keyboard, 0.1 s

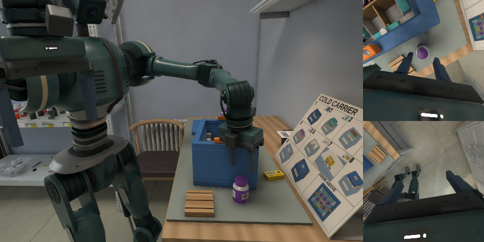R -191 96 316, 0 100 0, -49 0 -87, 110. L 154 317 552, 10 99 8, 63 0 -77, 52. Base. Camera 445, -2 31 95, 100 5 0

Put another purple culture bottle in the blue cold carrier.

-
